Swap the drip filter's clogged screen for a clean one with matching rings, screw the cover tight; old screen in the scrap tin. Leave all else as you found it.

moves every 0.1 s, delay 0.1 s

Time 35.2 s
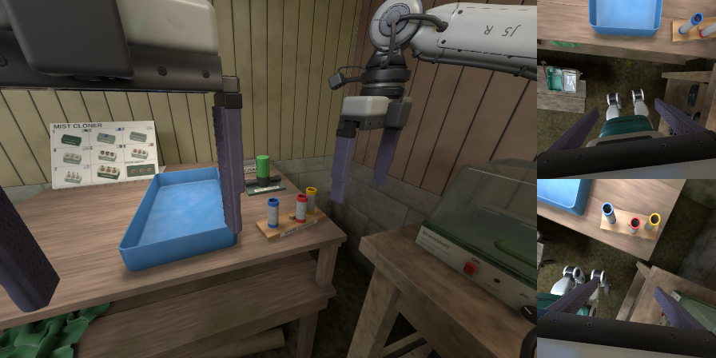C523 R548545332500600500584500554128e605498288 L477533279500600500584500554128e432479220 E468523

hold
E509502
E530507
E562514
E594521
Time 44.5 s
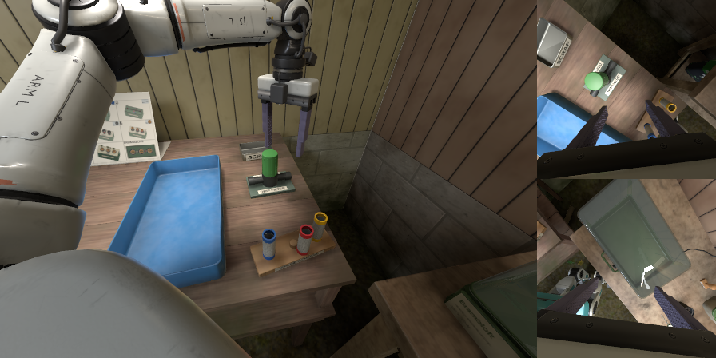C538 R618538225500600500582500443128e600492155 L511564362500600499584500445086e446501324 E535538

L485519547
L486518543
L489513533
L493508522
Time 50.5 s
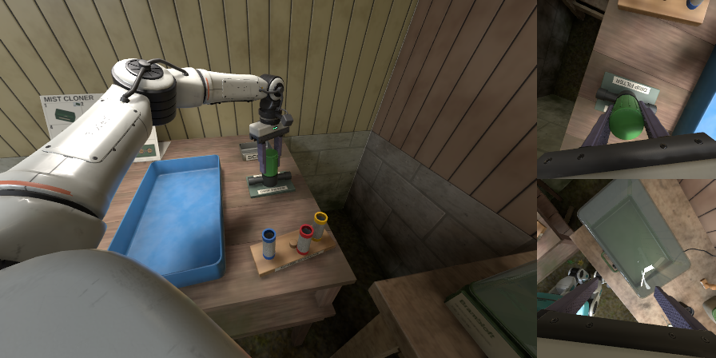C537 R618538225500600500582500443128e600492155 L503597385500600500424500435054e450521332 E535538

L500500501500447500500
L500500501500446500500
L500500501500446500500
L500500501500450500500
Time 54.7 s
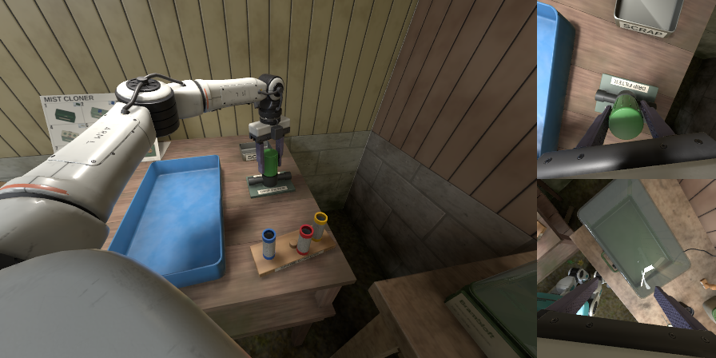C537 R618538225500600500582500443128e600492155 L502597385500600500580500560065e448527333 E535538

L501500500500500500460
L500500500500500500460
L500500500500500500460
hold
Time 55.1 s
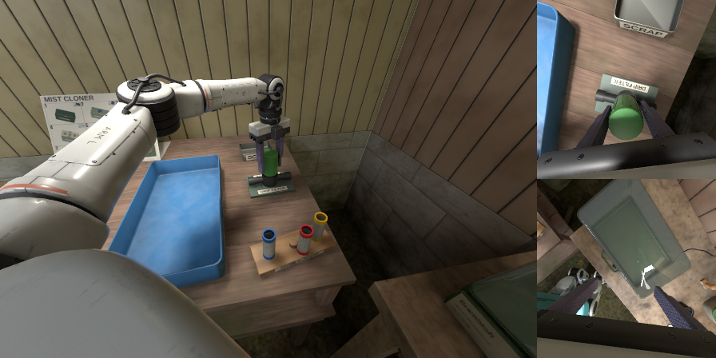C538 R618538225500600500582500443128e600492155 L503597385500600500580500560065e448527333 E535538

L500500500500500500460
L500500500500500500490
L500500500500496500490
L500500500500476500490
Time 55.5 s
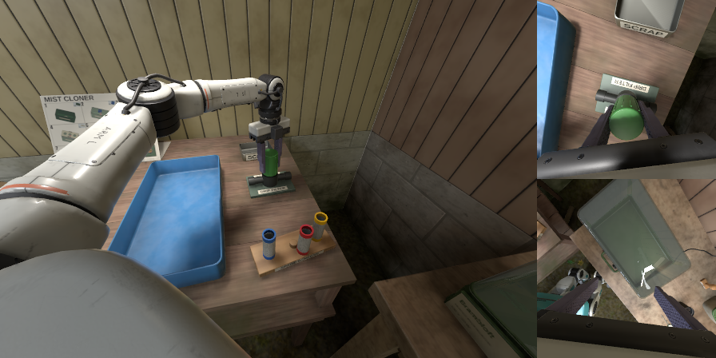C538 R618538225500600500582500443128e600492155 L502597385500600500580500560054e448528333 E535538

L500500500500456500500
L501500500500447500500
L501500500500445500500
L501500500500445500500
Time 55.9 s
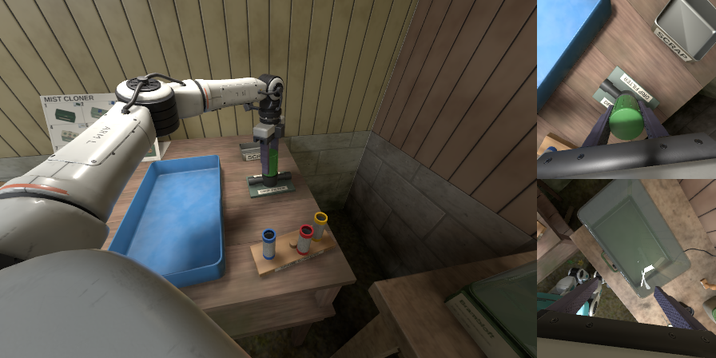C537 R618538225500600500582500443128e600492155 L502597385500600500536500593054e448527333 E535538

L501500500500445500500
L501500501500445500500e503495499
L501500501500445500500
L501500501500445500500
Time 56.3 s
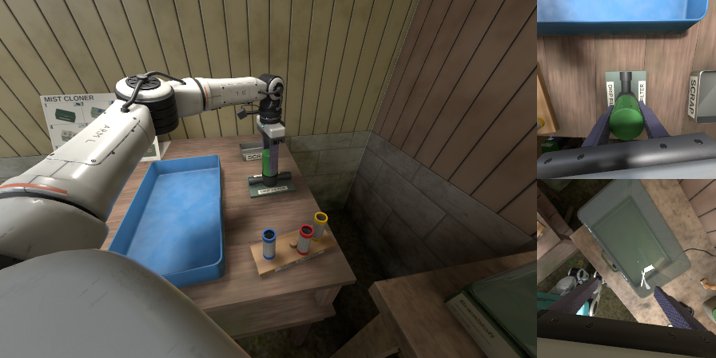C537 R618538225500600500582500443128e600492155 L503596385500600500455500589054e448526333 E535538

L501500501500445500500
L500500501500445500500
L500500501500445500500
L500500501500445500500
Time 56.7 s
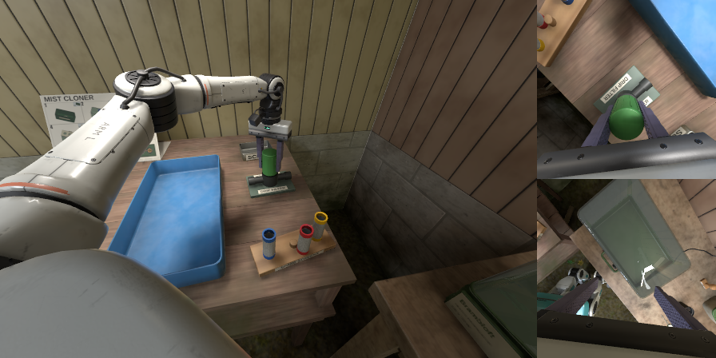C537 R618538225500600500582500443128e600492156 L502596385500600500403500526054e449525333 E535538

L500500501500445500500e503494499
L500500501500445500500
L500500501500445500500
L500500501500445500500
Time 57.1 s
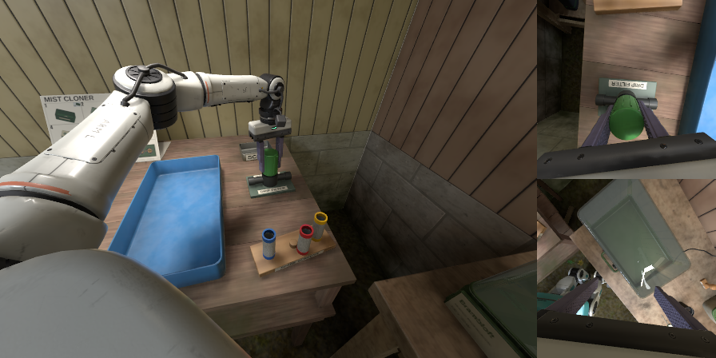C537 R618538225500600500582500443128e600492155 L503596385500600500416500446054e449523333 E535538

L500500501500445500500
L500500501500445500500
L499500501500445500500
L499500501500445500500e502493498
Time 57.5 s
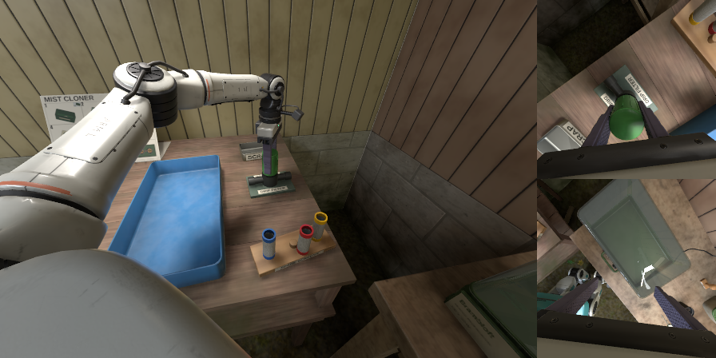C537 R618538225500600500582500443128e600492155 L503596385500600500484500401054e450522332 E535538

L499500501500449500500
L500500501500468500500
hold
L499500500500498500500
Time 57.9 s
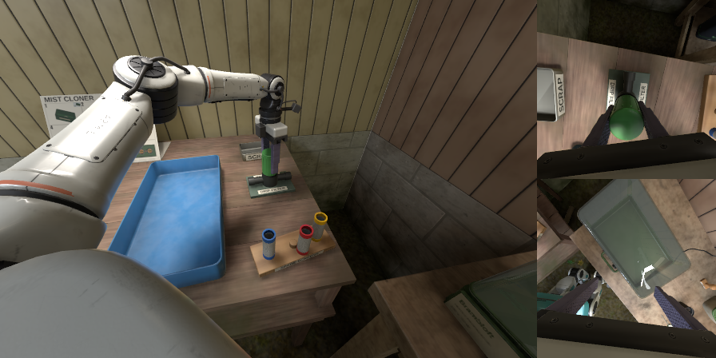C537 R618538225500600500582500443128e600492155 L503596385500600500550500413054e451520332 E535538

hold
hold
L500500500500500500511
hold
hold
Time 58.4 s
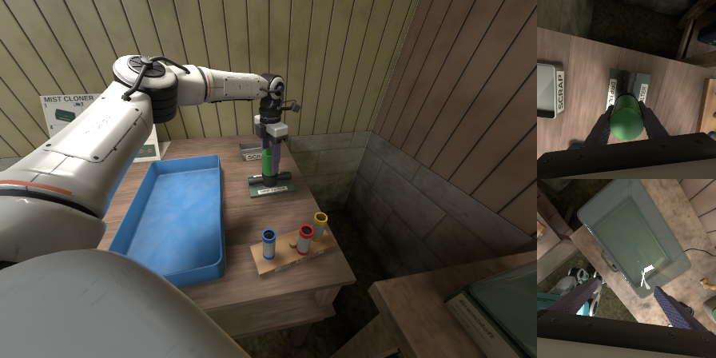C538 R618538225500600500582500443128e600492155 L503596385500600500552500414054e451520332 E535538

hold
L500500500500504500500
L500500500500523500500
L500500500500544500500
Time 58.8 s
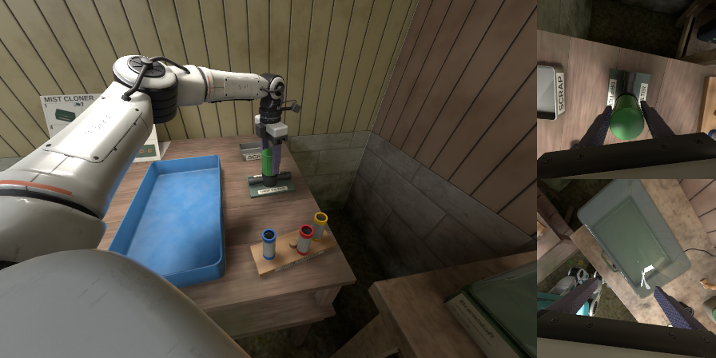C538 R618538225500600500582500443128e600492155 L503596385500600500545500411065e451520332 E535538

L500500500500553500500
L500500500500555500500
L500500500500555500500
L500500500500555500500
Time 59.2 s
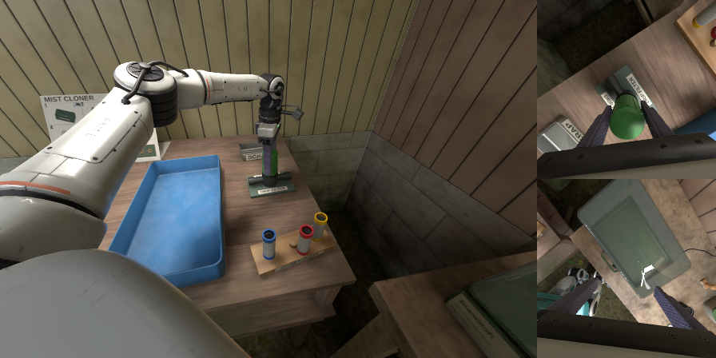C538 R618538225500600500582500443128e600492155 L503596385500600500478500402065e450522332 E535538

L500500500500555500500
L500500500500555500500
L500500500500555500500e500501500
L500500500500554500500
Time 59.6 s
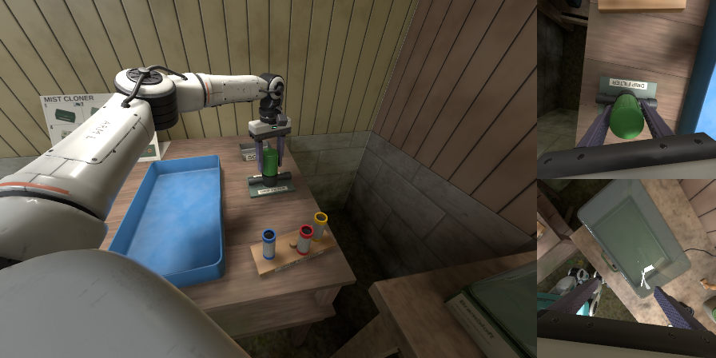C538 R618538225500600500582500443128e600492155 L502596385500600500408500461065e449524333 E535538

L500500500500554500500
L500500500500555500500
L500500500500555500500
L500500500500555500500
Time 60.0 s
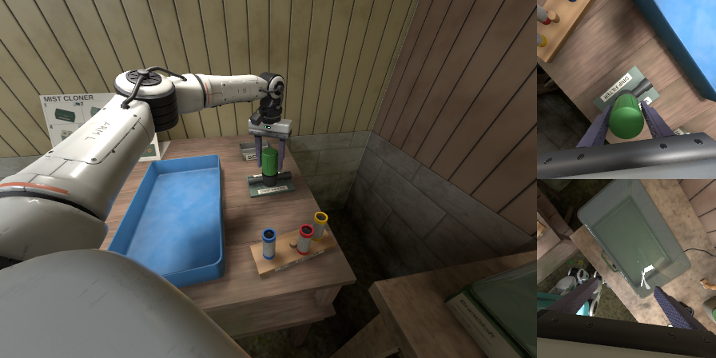C538 R618538225500600500582500443128e600492155 L503596385500600500409500542065e449524333 E535538

L500500500500555500500
L500500500500555500500e499500500
L500501500500555500500
L501500500500555500500
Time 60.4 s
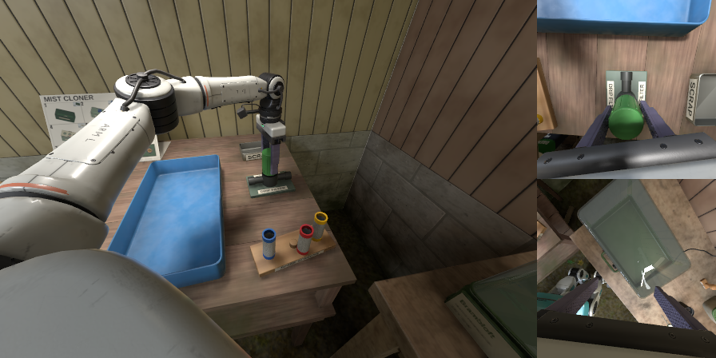C538 R618538225500600500582500443128e600492155 L502596385500600500470499596065e448526333 E535538

L500500500499554500500
L500500500500554500500
L500500500500555500500
L499500500500551500500
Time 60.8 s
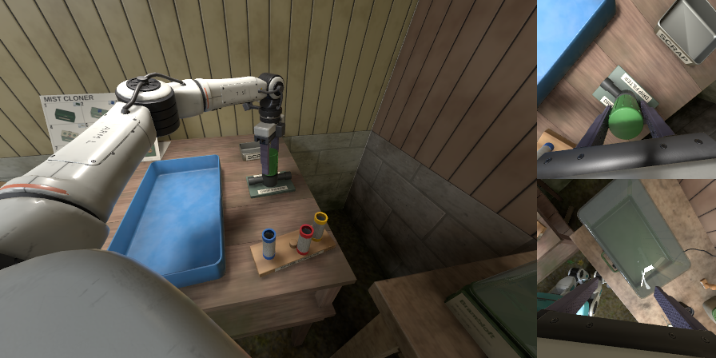C538 R618538225500600500582500443128e600492155 L503596385500600500551500586065e448527333 E535538

L500500500500532500500
hold
hold
hold
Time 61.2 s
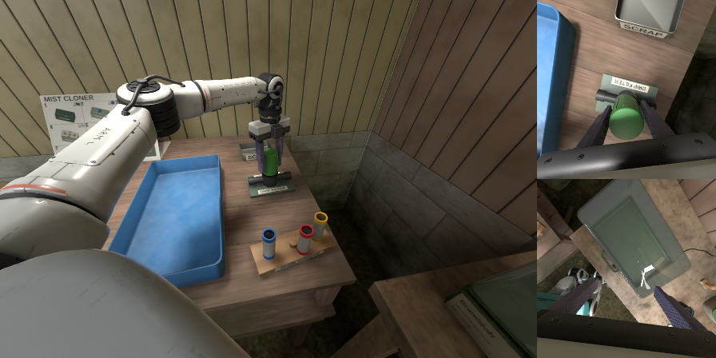C538 R618538225500600500582500443128e600492155 L503596385500600500580500560065e448528333 E535538

L500500500500500500460
L500500500500500500460
L500500500500500500460
hold
L500500500500500500460
L500500500500500500490
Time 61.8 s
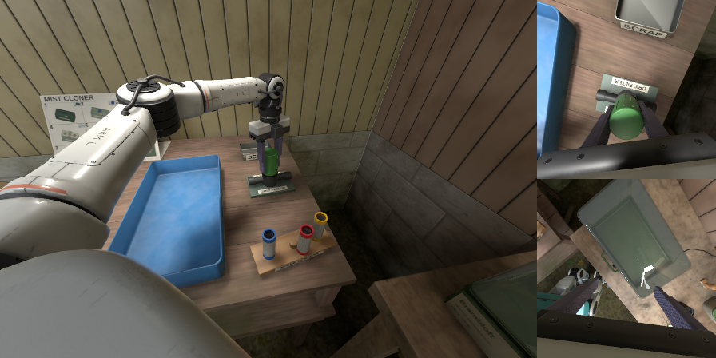C538 R618538225500600500582500443128e600492155 L502596385500600500580500560054e448528333 E535538

L500500500500488500490e500496499
L500500500500465500490
L500500500500450500500
L500500500500446500500
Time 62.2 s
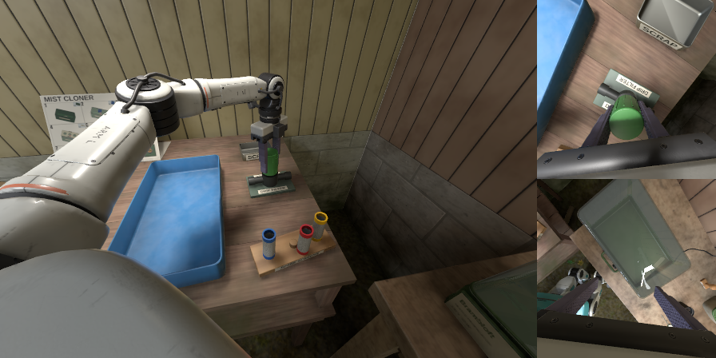C537 R618538225500600500582500443128e600492155 L502596385500600500554500584054e448527333 E535538

L500500500500445500500
L500500500500445500500
L500500500500445500500e503494500
L501500501500445500500
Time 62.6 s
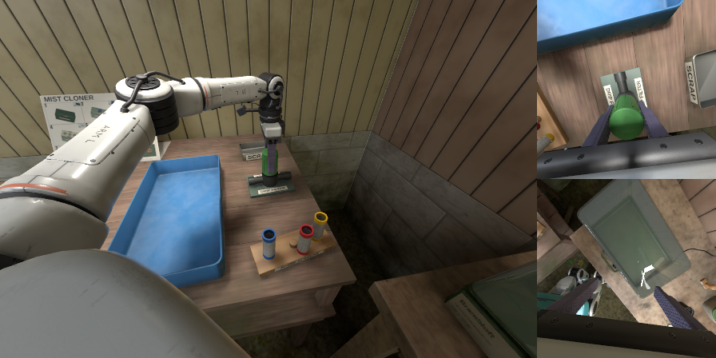C537 R618538225500600500582500443128e600492155 L502596385500600500474500597054e448526333 E535538

L500500501500445500500
L500500501500445500500
L500500501500445500500
L500500501500445500500
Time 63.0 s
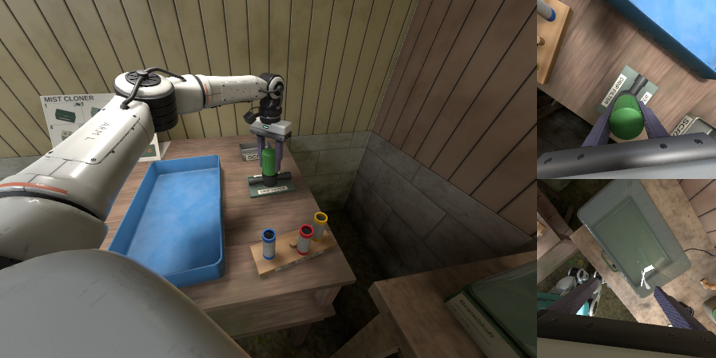C537 R618538225500600500582500443128e600492155 L502596385500600500411500546054e449525333 E535538

L500500501500445500500
L500500501500445500500
L500500501500445500500e503495499
L500500501500445500500
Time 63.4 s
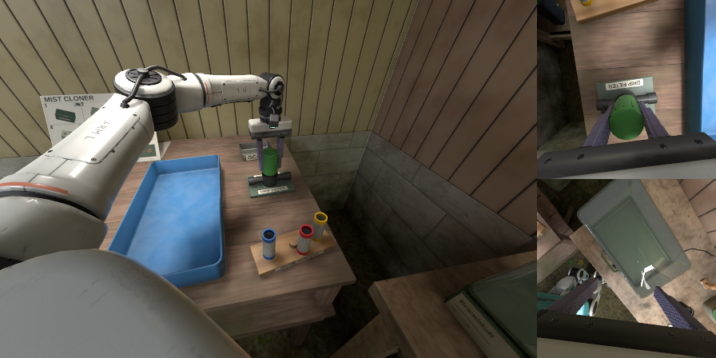C537 R618538225500600500582500443128e600492155 L503596385500600500406500465054e449524333 E535538

L500500501500445500500
L500500501500445500500
L500500501500445500500
L500500501500445500500
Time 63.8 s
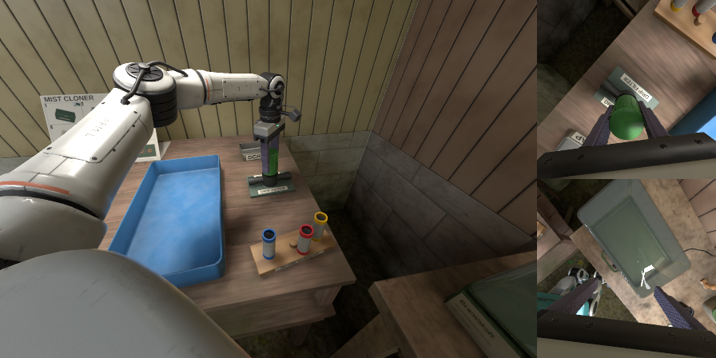C537 R618538225500600500582500443128e600492155 L503596385500600500464500407054e450522332 E535538

L500500501500445500500e503493498
L500500501500445500500
L500500501500457500500
L500500501500479500500
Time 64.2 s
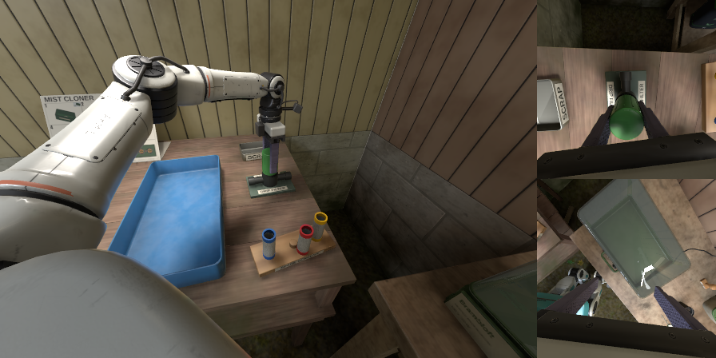C537 R618538225500600500582500443128e600492156 L503596385500600500543500410054e451520332 E535538

hold
hold
L500500500500500500511
hold
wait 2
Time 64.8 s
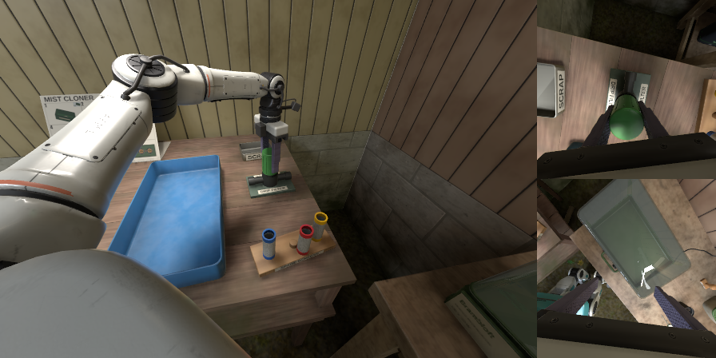C538 R618538225500600500582500443128e600492155 L503595385500600500552500415054e451519332 E535538

hold
hold
L500500500500504500500
L500500500500523500500
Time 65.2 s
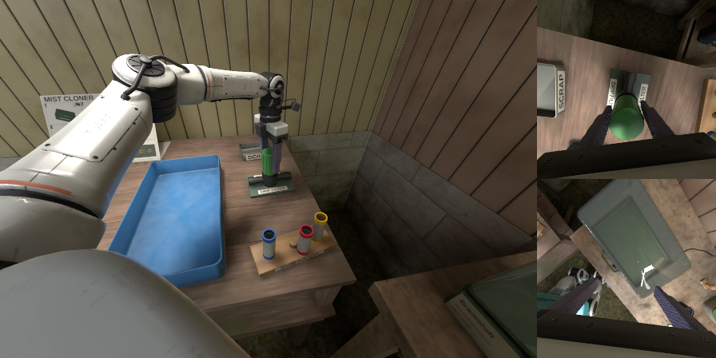C538 R618538225500600500582500443128e600492155 L503595385500600500552500415065e451519332 E535538

L499500500500544500500
L499500500500552500500
L500501500500553500500
L501501500500554500500
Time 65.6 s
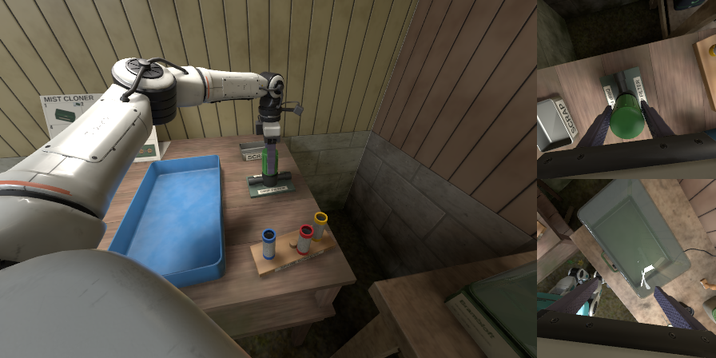C538 R618538225500600500582500443128e600492155 L502595385500600500500500400065e450521332 E535538

L500500500500554500500
L500500500500554500500
L500500500500554500500
L500500500500554500500e500500500
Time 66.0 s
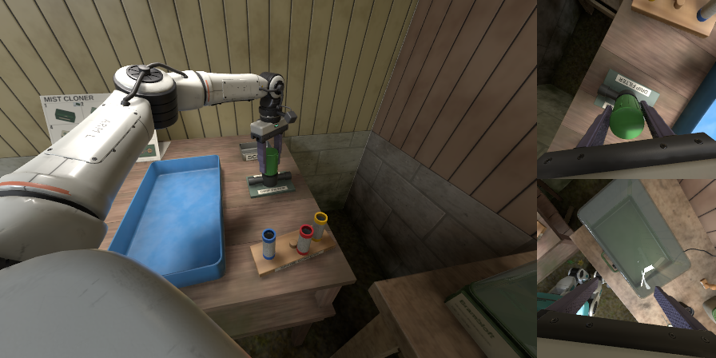C538 R618538225500600500582500443128e600492155 L503596385500600500427500432065e450523333 E535538

L500500500500553500500
L500499500500553500500
L499500500500554500500
L500500500500554499500
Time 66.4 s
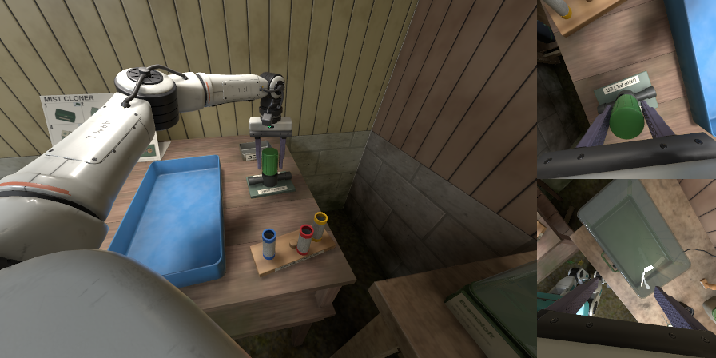C537 R618538225500600500582500443128e600492155 L503595385499600500400499507065e449524333 E535538

L500501500500554500500
L500500500500554500500
L501500500500554500500
L500500500500553500500
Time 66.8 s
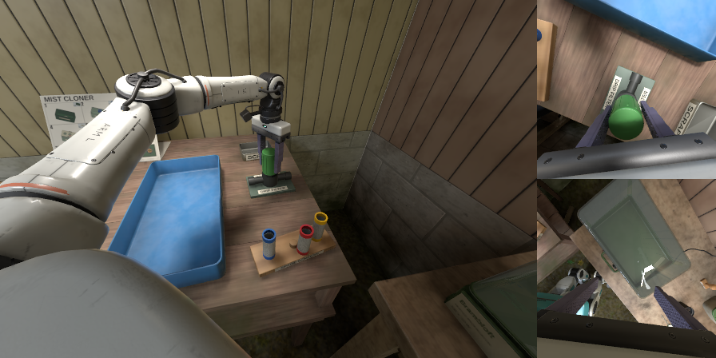C538 R618538225500600500582500443128e600492155 L502595385500600500438500578065e449526333 E535538

L500500500500553500500e500500500
L500500500500554500500
L500500500500550500500
L500501500500531500500
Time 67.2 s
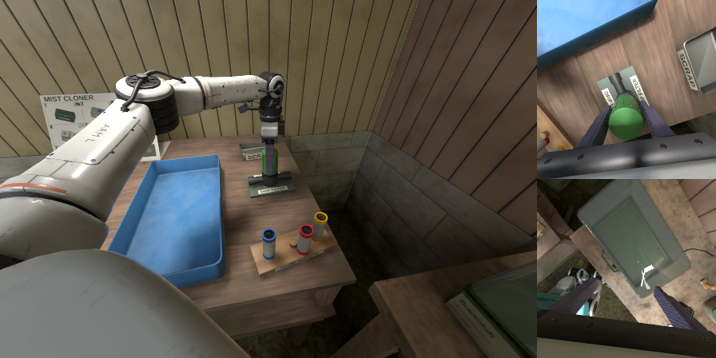C538 R618538225500600500582500443128e600492155 L503595385500600500504500600065e448526333 E535538

L500500500500511500500
hold
hold
L500500500500499500460
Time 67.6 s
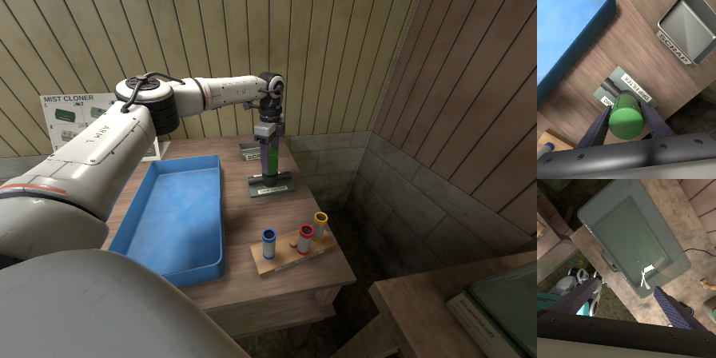C538 R618538225500600500582500443128e600492155 L503595385500600500541500591065e448527333 E535538

L500500500500500500460
L500500500500500500460
hold
L500500500500500500490
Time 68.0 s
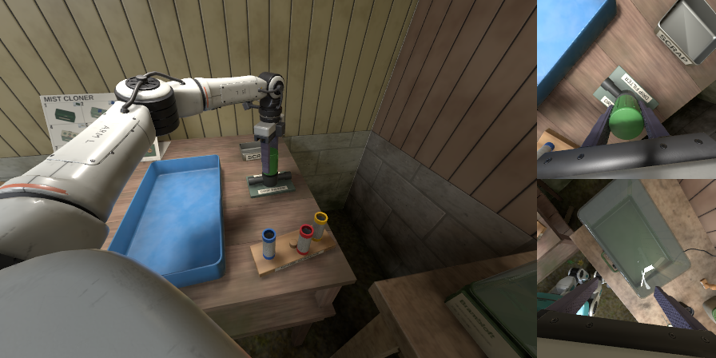C538 R618538225500600500582500443128e600492155 L503595385500600500541500591054e448527333 E535538

L500500500500500500490
L500500500500496500490
L500500500500477500500
L500500500500457500500
L500500500500448500500
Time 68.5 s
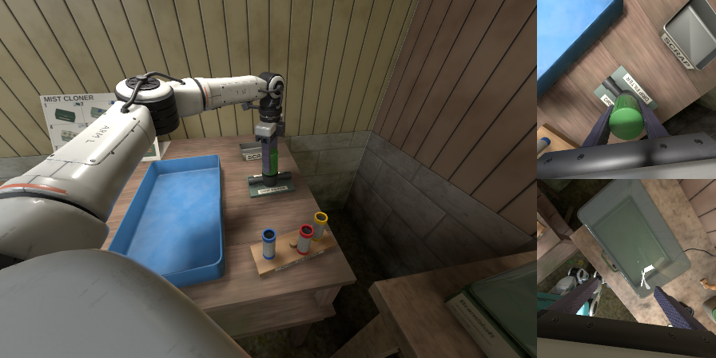C538 R618538225500600500582500443128e600492155 L502595385500600500527500596054e448527333 E535538

L500500500500446500500e502494499
L500500500500446500500
L500500500500446500500
L500500501500446500500
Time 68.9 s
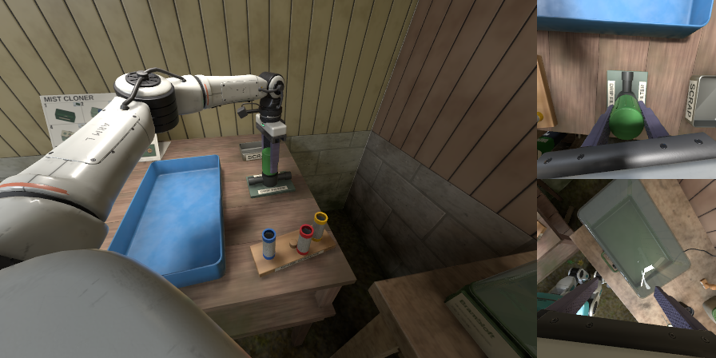C538 R618538225500600500582500443128e600492155 L502595385500600500458500591054e449525333 E535538

L500500501500446500500
L500500501500446500500
L500500501500446500500
L500500501500446500500
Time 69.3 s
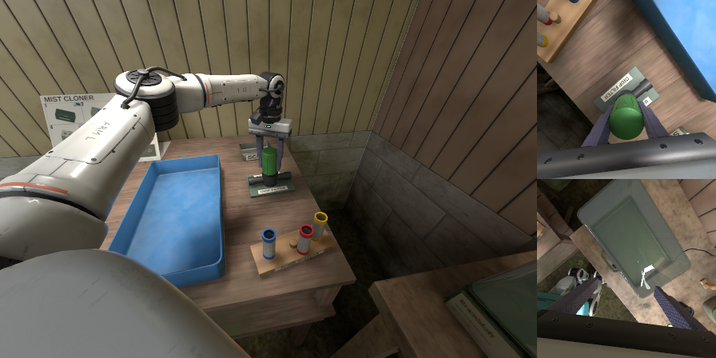C537 R618538225500600500582500443128e600492155 L503595385500600500402500521054e449524333 E535538

L500500501500446500500e501494498
L500500501500446500500
L500500501500446500500
L500500501500446500500
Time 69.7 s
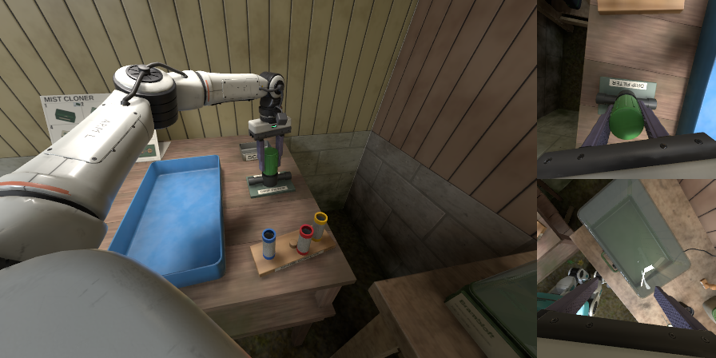C537 R618538225500600500582500443128e600492155 L503595385500600500418500443054e450523333 E535538

L500500501500446500500
L500500501500446500500
L500500501500446500500
L500500501500446500500
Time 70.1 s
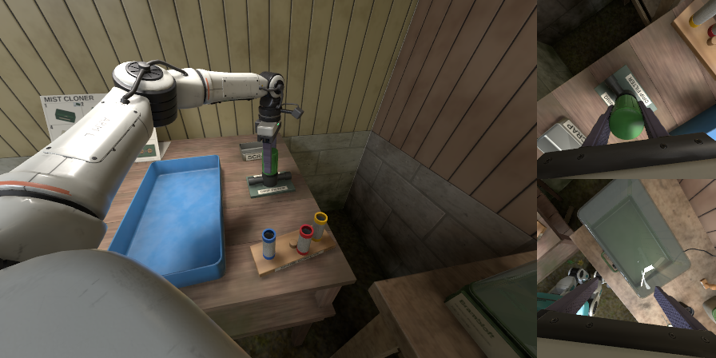C537 R618538225500600500582500443128e600492155 L503595385500600500476500403054e450521332 E535538

L500499501500450500500e502494498
L500497501500469500500
L500496500
L500497500
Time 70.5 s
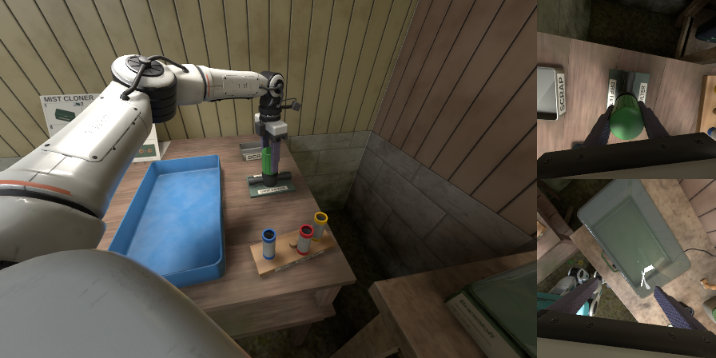C538 R618538225500600500582500443128e600492155 L503595385500600500551499414054e451519332 E535538

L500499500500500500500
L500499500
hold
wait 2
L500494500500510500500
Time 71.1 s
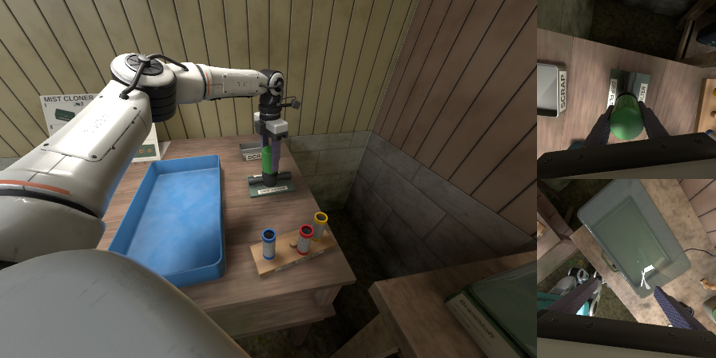C538 R618538225500600500582500443128e600492155 L503594385500600500552500414054e451519331 E535538

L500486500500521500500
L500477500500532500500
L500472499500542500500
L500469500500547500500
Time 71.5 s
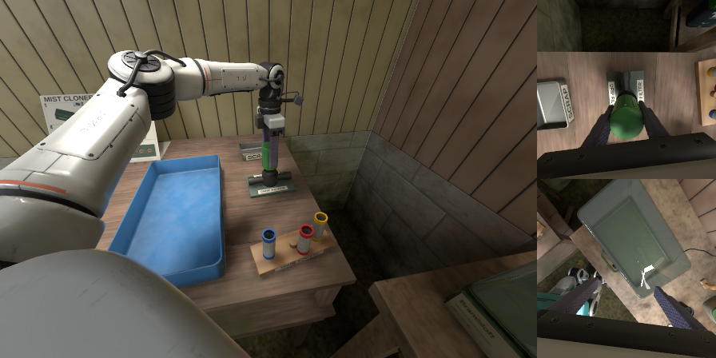C538 R618538225500600500582500443128e600492155 L503588385500600500524499403055e451518331 E535538

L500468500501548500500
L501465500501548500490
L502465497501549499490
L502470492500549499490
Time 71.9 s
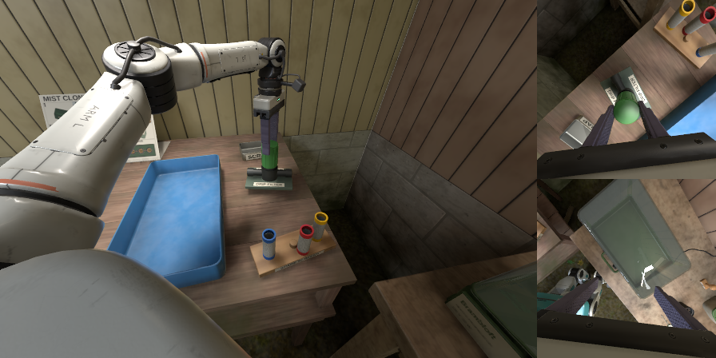C538 R618538225500600500582500443128e600492155 L502576385499600499454499411054e452515330 E535538

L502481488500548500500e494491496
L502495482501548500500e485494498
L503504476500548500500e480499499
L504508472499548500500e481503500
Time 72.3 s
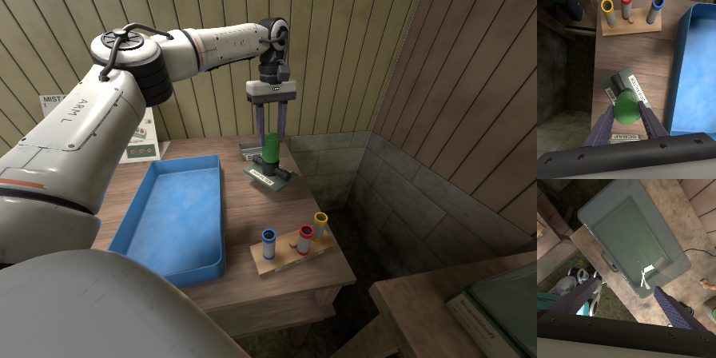C538 R618538225500600500582500443128e600492155 L503569380499600501406500466054e449512329 E535538

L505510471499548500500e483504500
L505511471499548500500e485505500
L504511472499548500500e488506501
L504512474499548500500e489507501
